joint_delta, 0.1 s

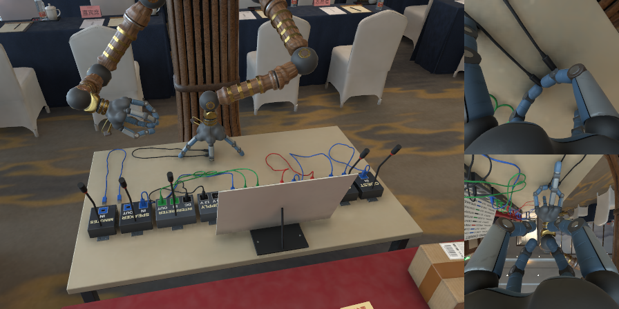R joints 90 40 -81 104 103 -96 -119, 529 -299 223, 0 88 -48, -70 34 62, 38, tips 0 -29 179, 29 0 179, 0 29 179, -28 0 178. L joints 18 66 -113 102 61 -74 85, 495 -65 1, -1 0 -100, -99 13 1, 4, tips 0 12 161, 138 0 164, -1 -12 161, -138 0 164. Torso joints 384. Base. Camera 1768 -221 965, -79 15 -60, 19 98 0

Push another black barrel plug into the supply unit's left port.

R500500500501500500501499i500500500m500500500r500500500 L503507507518500487511496t500486488i492500505m501524479r508500505 B500500500
